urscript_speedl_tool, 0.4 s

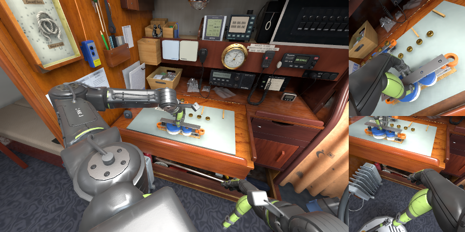R 155 465 165, -51 86 5, 29 12 95, 96, tips 15 -12 123, 21 106 124, 4 106 125, -13 107 122, -28 104 102. L 27 458 521, 2 100 0, -31 0 -95, 21, tips 15 -29 124, 24 -65 125, 6 -65 125, -10 -43 56, -22 -42 51. Base. Head 59 38. Camera 528, 0 62 78, 100 0 0

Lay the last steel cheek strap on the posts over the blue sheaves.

speedl(in_tool([0.000, 0.000, 0.000, 0.00, 0.00, 0.00]), a=5) # right
rq_move(0) # right
set_thumb([0.000, 0.000, 0.000]) # right
set_index([0.000, 0.000, 0.000]) # right
set_middle([0.000, 0.000, 0.000]) # right
set_ring([0.000, 0.000, 0.000]) # right
set_little([0.000, 0.000, 0.000]) # right
speedl(in_tool([0.000, 0.000, 0.017, 0.00, 0.00, 0.00]), a=5) # left
rq_move(238) # left
set_thumb([0.000, 0.000, 0.000]) # left
set_index([0.000, 0.000, 0.000]) # left
set_middle([0.000, 0.000, 0.000]) # left
set_ring([0.000, 0.000, 0.000]) # left
set_little([0.000, 0.000, 0.000]) # left
set_base([0.000, 0.000, 0.000])
set_head([0.00, 0.00])
